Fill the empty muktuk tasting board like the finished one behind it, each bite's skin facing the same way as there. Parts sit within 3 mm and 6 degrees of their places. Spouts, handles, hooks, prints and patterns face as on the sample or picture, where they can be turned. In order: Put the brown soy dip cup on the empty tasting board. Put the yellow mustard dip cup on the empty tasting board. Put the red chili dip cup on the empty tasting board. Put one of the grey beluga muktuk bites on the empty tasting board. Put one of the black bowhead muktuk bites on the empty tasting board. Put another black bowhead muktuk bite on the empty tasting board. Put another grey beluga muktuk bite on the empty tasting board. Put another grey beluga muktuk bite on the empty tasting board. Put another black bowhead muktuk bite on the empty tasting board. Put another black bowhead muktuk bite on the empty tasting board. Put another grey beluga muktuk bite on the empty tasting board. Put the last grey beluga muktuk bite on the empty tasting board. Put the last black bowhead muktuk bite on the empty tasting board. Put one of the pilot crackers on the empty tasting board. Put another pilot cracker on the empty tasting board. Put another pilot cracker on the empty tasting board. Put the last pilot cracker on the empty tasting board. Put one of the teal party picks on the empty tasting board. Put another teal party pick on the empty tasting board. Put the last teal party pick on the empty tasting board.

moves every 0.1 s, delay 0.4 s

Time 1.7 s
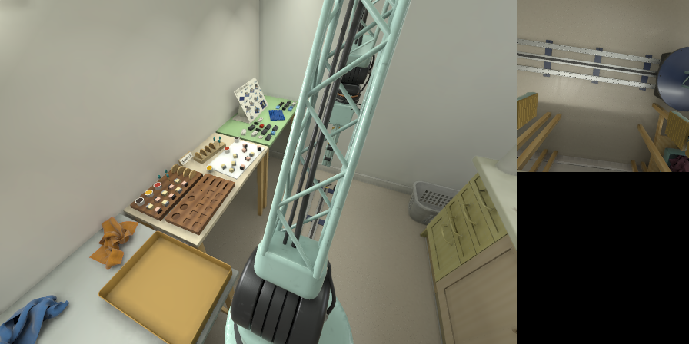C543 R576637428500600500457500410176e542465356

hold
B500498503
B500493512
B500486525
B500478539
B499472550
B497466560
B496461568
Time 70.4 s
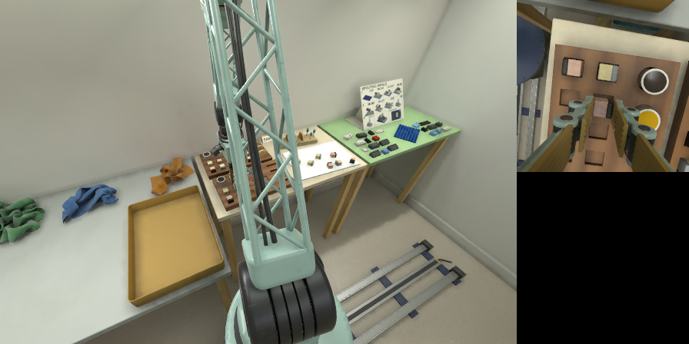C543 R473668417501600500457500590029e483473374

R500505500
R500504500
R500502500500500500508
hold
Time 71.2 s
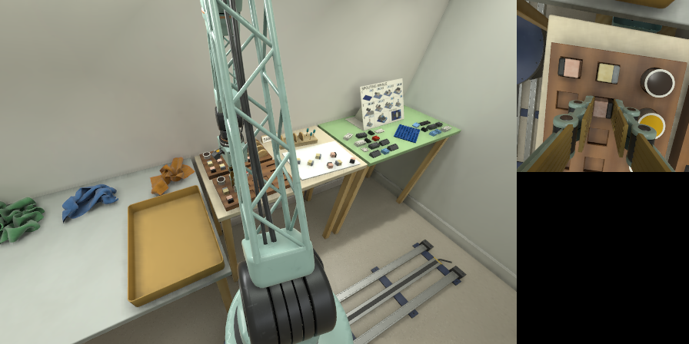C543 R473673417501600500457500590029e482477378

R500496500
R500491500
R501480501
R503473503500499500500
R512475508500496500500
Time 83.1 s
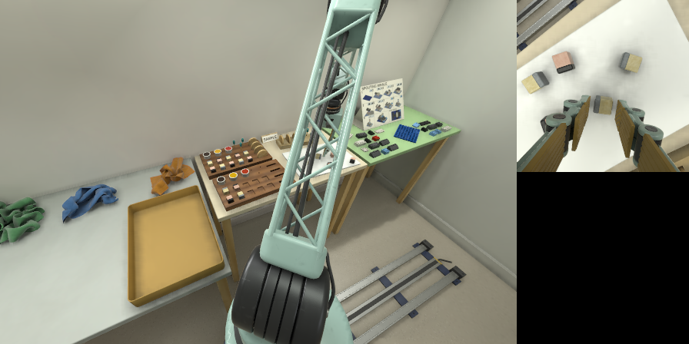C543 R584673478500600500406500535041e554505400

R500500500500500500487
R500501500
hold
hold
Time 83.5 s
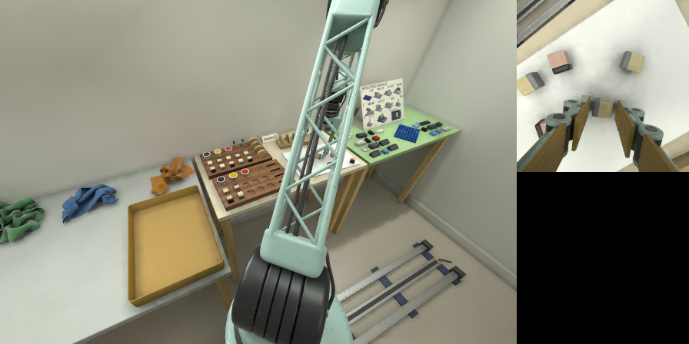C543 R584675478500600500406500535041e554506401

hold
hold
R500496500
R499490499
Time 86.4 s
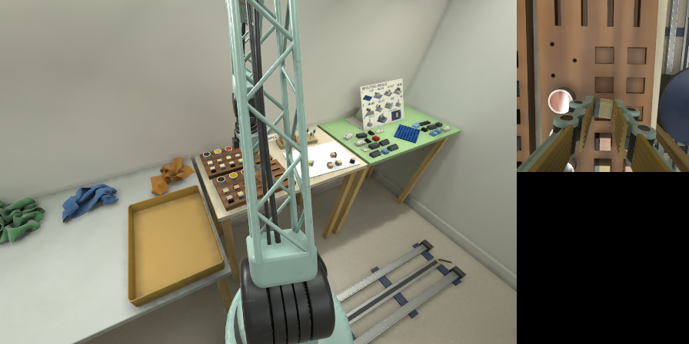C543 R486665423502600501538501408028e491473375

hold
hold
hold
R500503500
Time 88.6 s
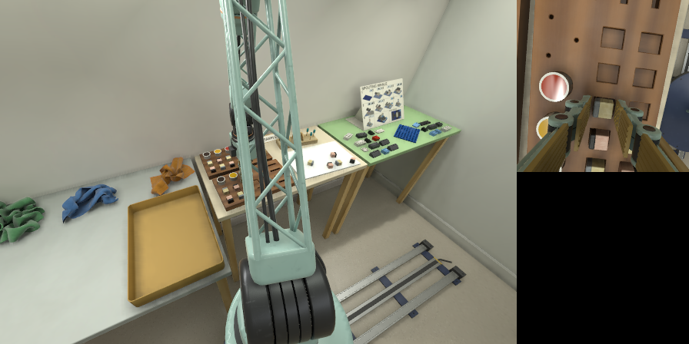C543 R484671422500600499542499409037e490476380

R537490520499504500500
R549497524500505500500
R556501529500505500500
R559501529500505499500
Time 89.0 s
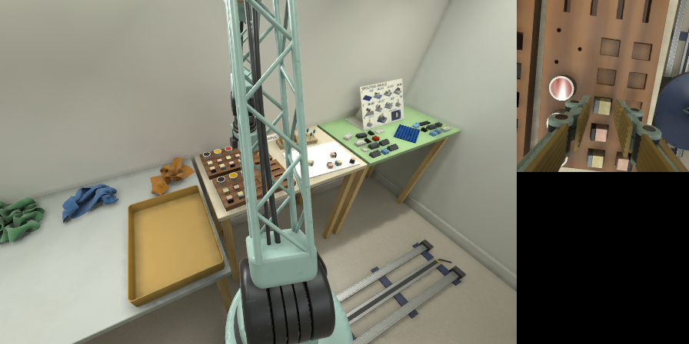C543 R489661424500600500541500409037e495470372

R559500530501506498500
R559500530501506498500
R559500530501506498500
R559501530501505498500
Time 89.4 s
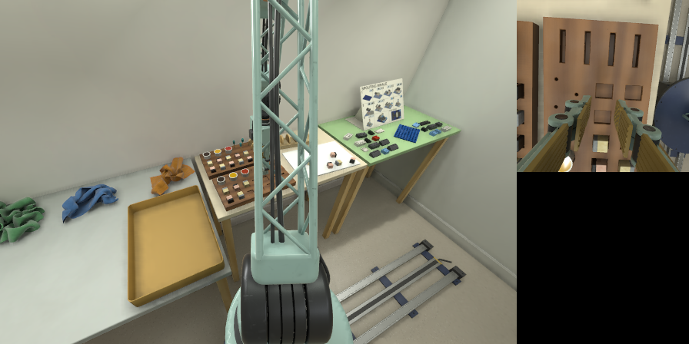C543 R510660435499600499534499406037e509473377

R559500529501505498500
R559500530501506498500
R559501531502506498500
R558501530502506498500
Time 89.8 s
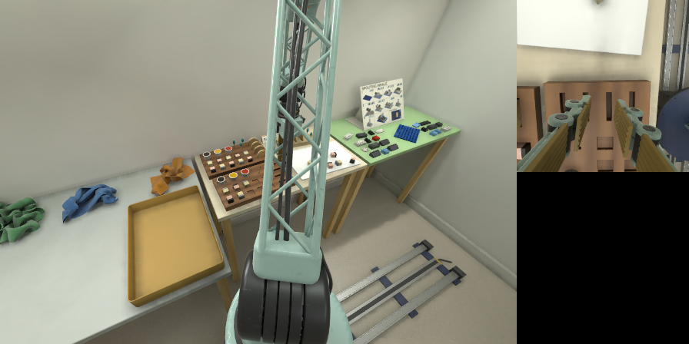C543 R534660446498600499527499404037e524478381

R559500530501505497500
R559501530501505497500
R559501530501506498500
R559501530502506498500
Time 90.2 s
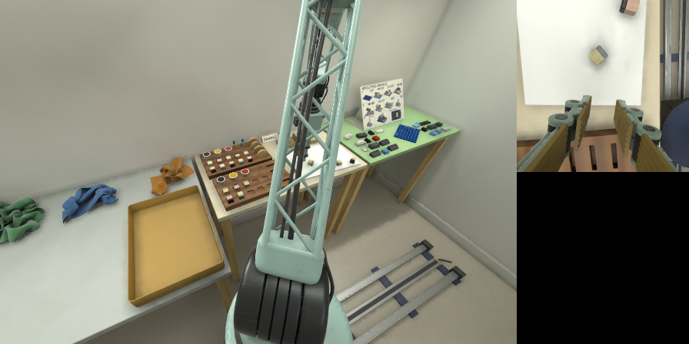C543 R555660457498600499520499402037e535483385

R558501530502505498500
R556503529502505498500
R550511525502505498500
R540520521502504498500
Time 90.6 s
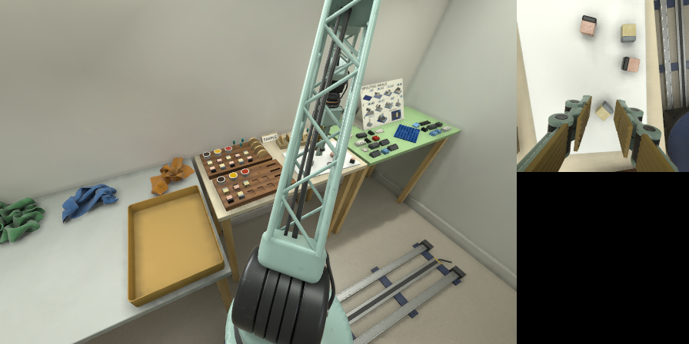C543 R579659468498600498512499401037e548491390

R524520513
R512515507
R504507503
R501503501501501498500
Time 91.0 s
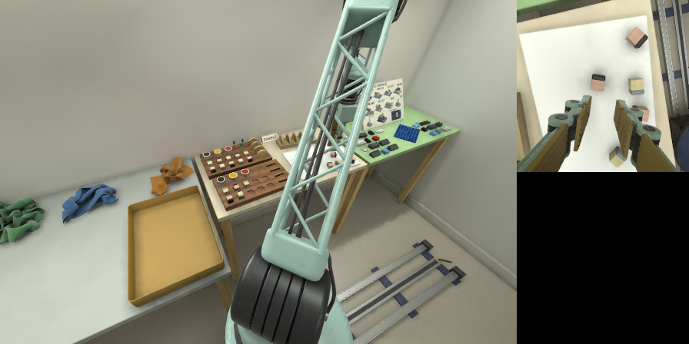C543 R603663479498600499505499400037e563506397

hold
hold
R500504500
R500508501
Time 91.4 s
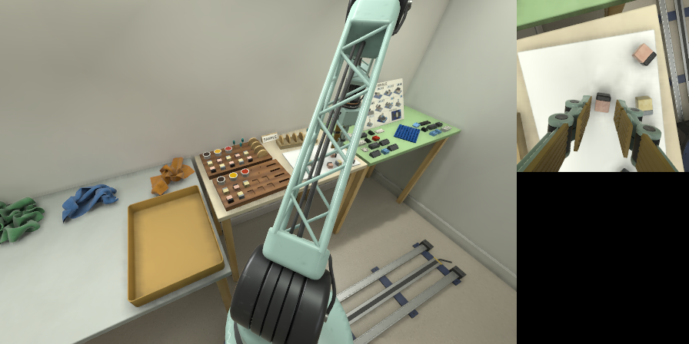C543 R606667481499600500504500400037e565509398

R500513501
R500515501
R500514500
R500512500
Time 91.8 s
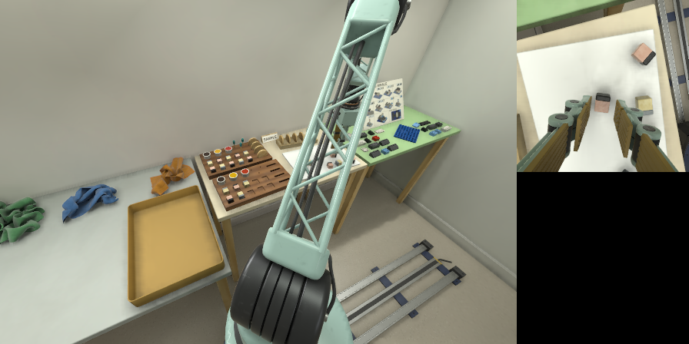C543 R606669481500600500503500400037e565510399

R500507500
R500504500
hold
hold
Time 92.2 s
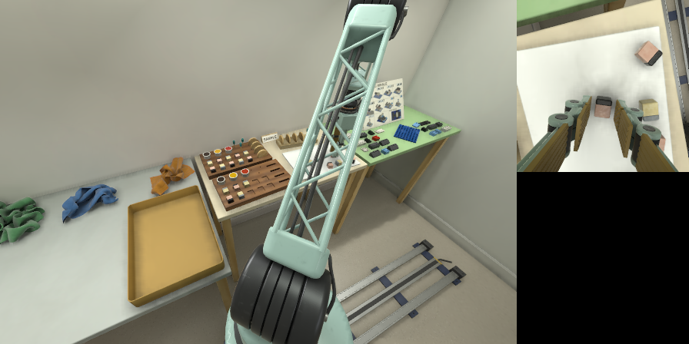C543 R606674481500600500503500400037e566513401

R500500500
R500500500500500500487
hold
hold
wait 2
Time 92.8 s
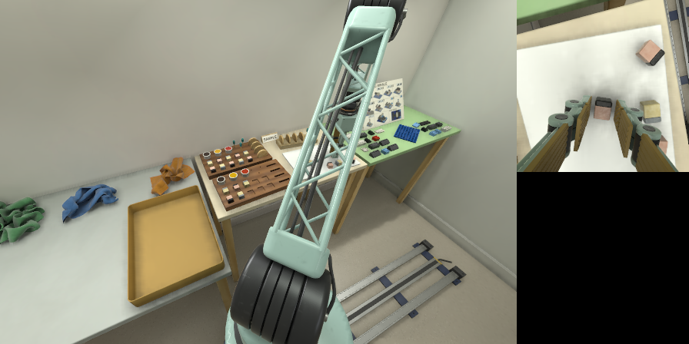C543 R606675481500600500503500400037e566513401

hold
hold
hold
R500496500
R499489499
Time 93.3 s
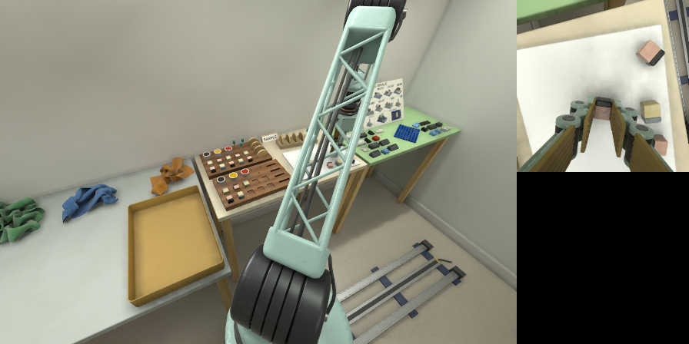C543 R606675481500600500503500400024e566513401

R493477496500502500500
R485468491500504500500
R471469481500508500500
R459476473500512500500
R449487468499515500500
R445495465499516501500
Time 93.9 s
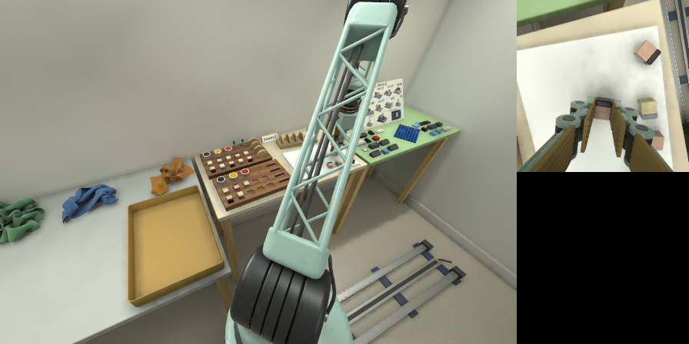C543 R605671480500600500502500400024e565510399

R443500463498516501500
R443500463498516501500
R443500463498516501500
R443501463498516502500
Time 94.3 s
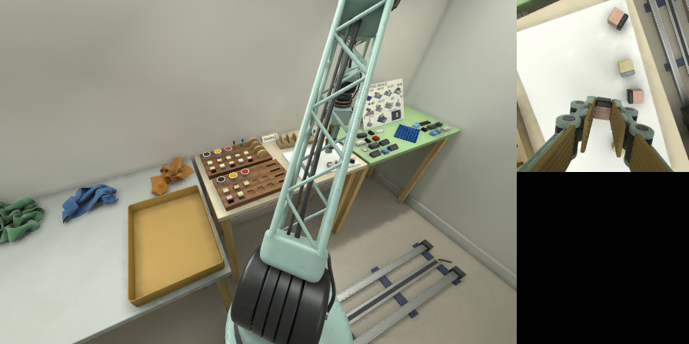C543 R590661471501600502487502401024e555495391

R443501463498516502500
R443501464498517502500
R443500463499517502500
R443500463499516502500
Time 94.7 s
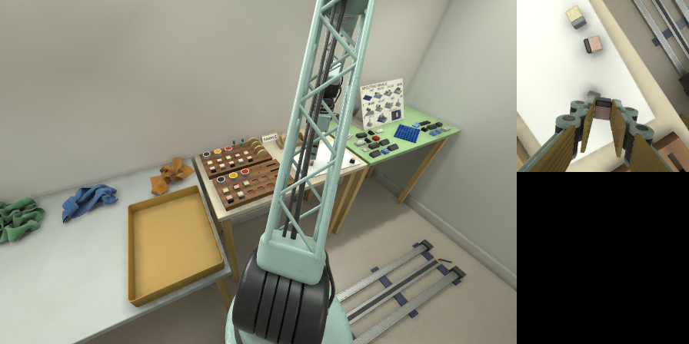C543 R564661455502600502462502408024e538482383

R443501463498516502500
R443501464498516502500
R443501463498516502500
R443500463498516502500
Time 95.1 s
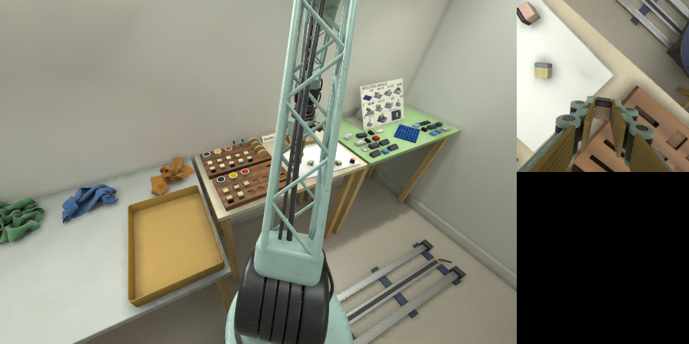C543 R540661440502600502441503419024e524475377

R444501464498516503500
R445503465499516503500
R452509469499514502500
R460516475498511502500
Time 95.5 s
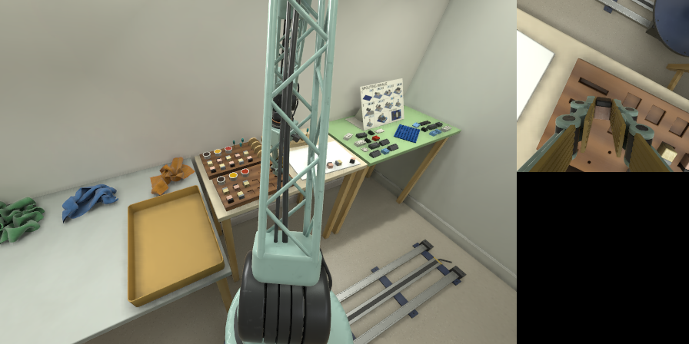C543 R517661426502600502424503435024e510470372

R475518484498507502500
R487515491498504502500
R496509498
hold
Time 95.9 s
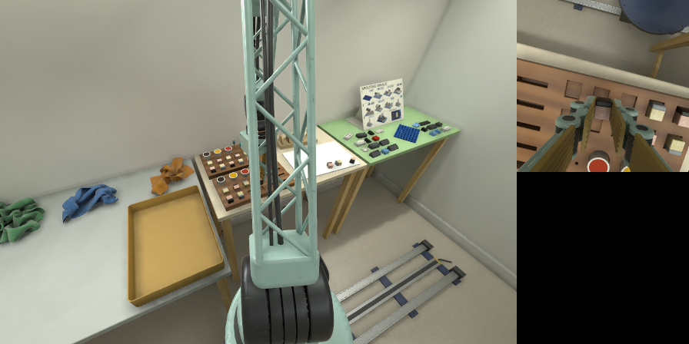C543 R496663413502600502412503452024e496468370

R500500500
R500500500500500501500
hold
hold
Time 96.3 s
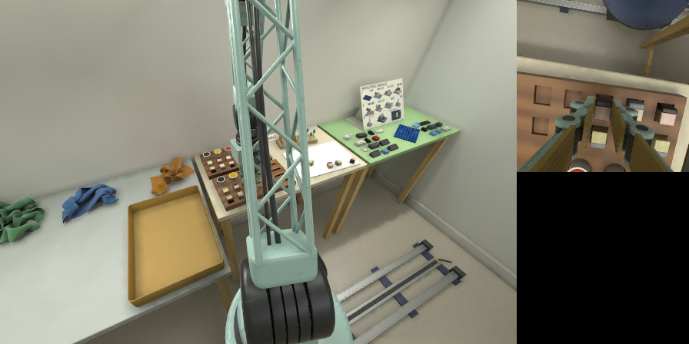C543 R490668409501600500410501457024e494471373

hold
R499503500
R499506500
R499508500
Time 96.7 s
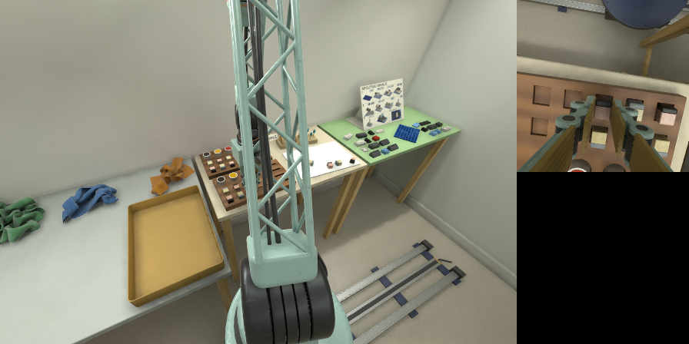C543 R490668409500600500410500457024e494471373

R500507500
R500506500
R500505500
R500503500
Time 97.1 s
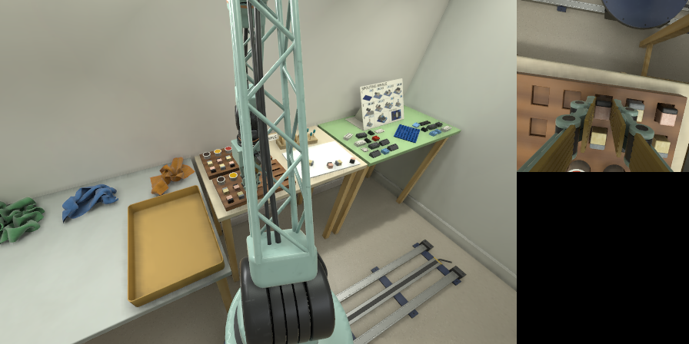C543 R490669409500600500410500457024e494472374

R500502500500500500509
hold
hold
hold
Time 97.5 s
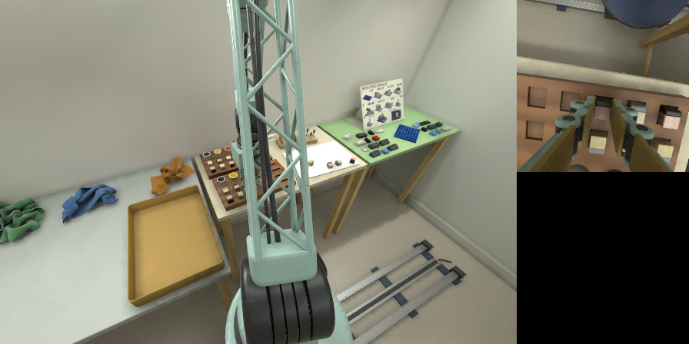C543 R490672409500600500410500457024e494474377

hold
hold
R500495500
R500489500
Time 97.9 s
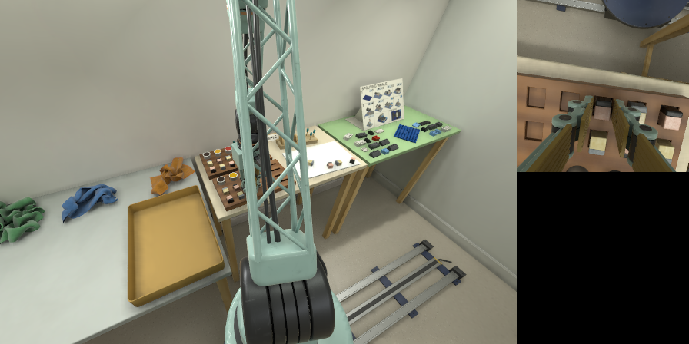C543 R490672409500600500410500457034e494474377

R502479501
R507472504
R519475509500502500500
R531484516500503500500
R545495523499505500500
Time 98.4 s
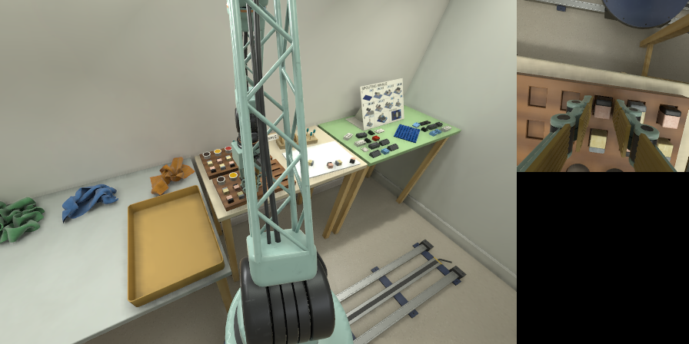C543 R490670409500600500410500457033e494473376

R554498526499506500500
R559501529500506499500
R560501530501506499500
R561501530501506498500
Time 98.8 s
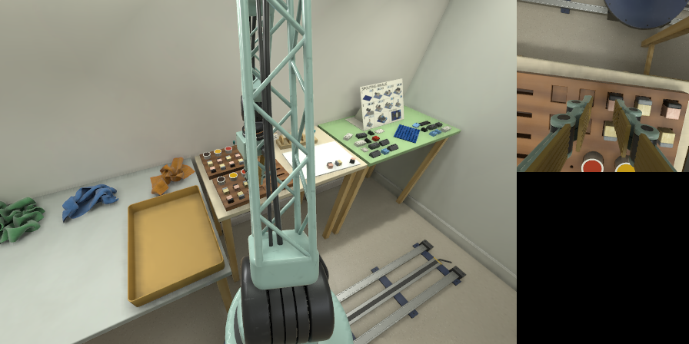C543 R499661414500600500409500460034e504467368

R562500530501506498500
R561501529501506498500
R562501529501506497500
R562501530501506497500
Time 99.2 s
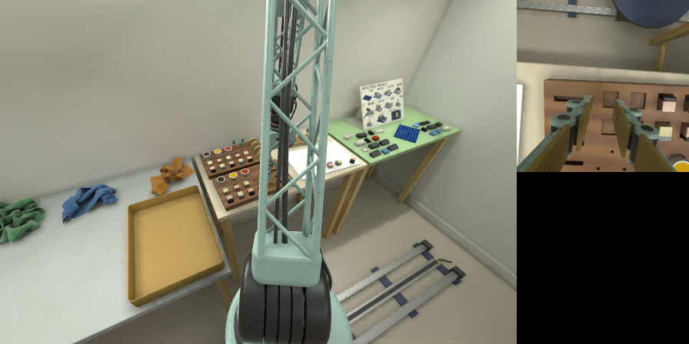C543 R520661423498600500406498466034e516470372

R560501530501506497500
R561501530501506498500
R561501530501506498500
R561501530501506498500
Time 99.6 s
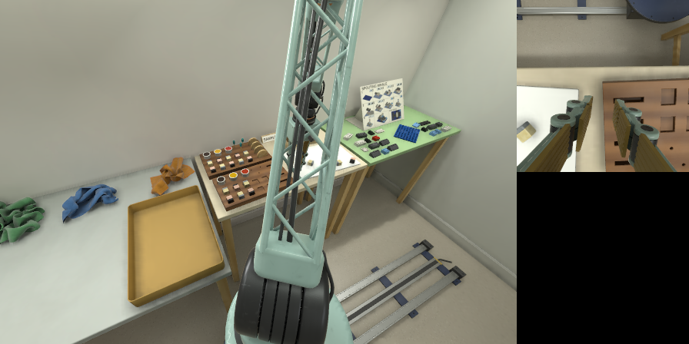C543 R548660436498600500403498476034e535476377

R559503529501506497500
R551510525501505497500
R540516520501504498500
R526518513
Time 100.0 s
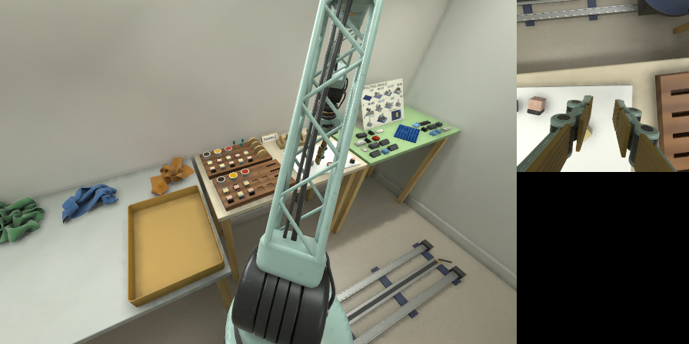C543 R573660448498600499401498484034e549484382

R514515507
R505508503502501497500
hold
R499501500
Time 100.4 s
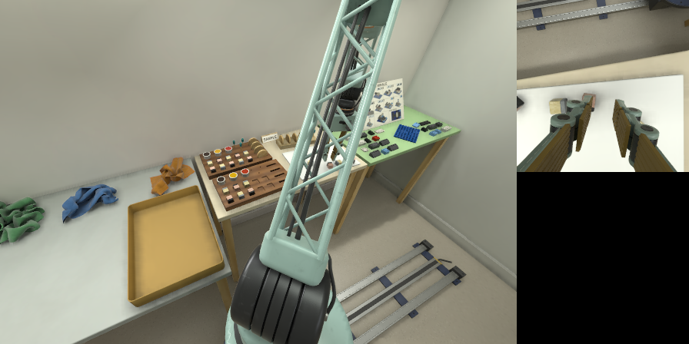C543 R592664457498600499401498490034e560494387

hold
hold
hold
R500504500
